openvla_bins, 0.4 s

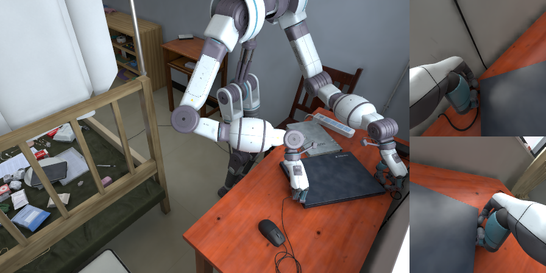R 387 255 1100, 5 78 62, -1 62 -78, 1, tips 18 42 134, 27 71 136, 9 56 78. L 781 214 1129, 0 81 59, -45 -53 72, 0, tips 15 -47 132, 27 -73 137, 9 -55 79. Base. Camera 1323, -1 -77 -64

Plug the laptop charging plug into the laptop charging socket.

128 128 128 128 128 128 0 128 127 129 128 129 128 128 128 128 146 110 116 128 146 143 28 133 136 129 128 123 128 128 128 136 128 128 128
